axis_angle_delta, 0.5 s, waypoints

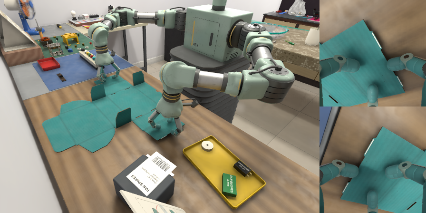R 529 -267 14, 0 10 -99, -3 99 10, 45, tips 0 -33 134, 26 15 133, -26 15 132. L 519 223 14, 0 -10 -99, -2 99 -10, 46, tips 0 33 134, 26 -15 132, -26 -15 132. Base. Camera 874 622 512, -50 -63 -60, -79 62 1

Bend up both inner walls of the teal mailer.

right position: -0.1 2.0 3.5; rotation: 0.90 -0.01 0.43 0.2; gripper: 3.1; thumb: 0.0 0.7 -0.3; index: 0.0 0.0 0.0; middle: 0.0 0.0 0.0
left position: 0.0 -2.0 3.4; rotation: -0.74 0.15 -0.65 0.2; gripper: 3.2; thumb: 0.0 -0.8 -0.3; index: 0.0 0.0 0.0; middle: 0.0 0.0 0.0
base: 0.0 0.0 0.0
